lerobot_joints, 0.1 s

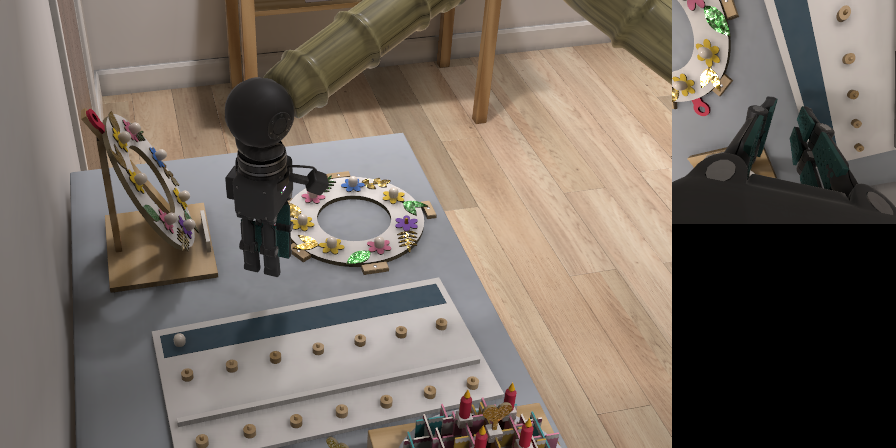R joints 119 34 56 91 114 75 -120, 814 -175 96, -1 -1 -100, 23 97 -1, 30. Torso joints 501. Camera 617 842 961, 8 -78 -62, -99 -11 1
{"j1.pos": 118.7, "j2.pos": 34.1, "j3.pos": 56.0, "j4.pos": 91.5, "j5.pos": 113.8, "j6.pos": 74.8, "j7.pos": -119.9, "grip.pos": 27, "t1.pos": 501.2}

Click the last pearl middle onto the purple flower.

{"j1.pos": 114.9, "j2.pos": 27.1, "j3.pos": 58.4, "j4.pos": 81.5, "j5.pos": 114.9, "j6.pos": 75.7, "j7.pos": -125.8, "grip.pos": 27, "t1.pos": 501.2}
